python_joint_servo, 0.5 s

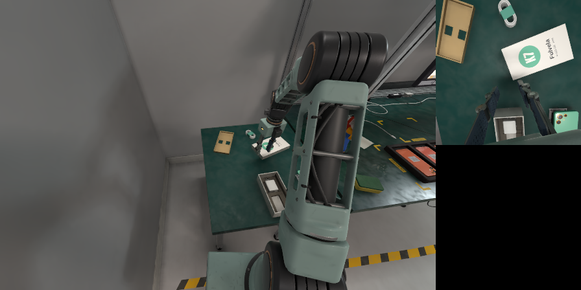R joints 10 38 1 96 2 45 -33, 554 -79 93, 3 3 -100, 37 -93 -2, 50. Torso joints 370. Base. Camera 1 137 690, 70 1 -72, 2 -100 0
arm.servo_j([0.174, 0.658, 0.010, 1.679, 0.040, 0.782, -0.578])
arm.gripper.move(0.050)
torso.move(0.370)
base.move(0.000, 0.000, 0.000)

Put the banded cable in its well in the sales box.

arm.servo_j([0.162, 0.951, 0.067, 1.159, 0.016, 0.968, -0.679])
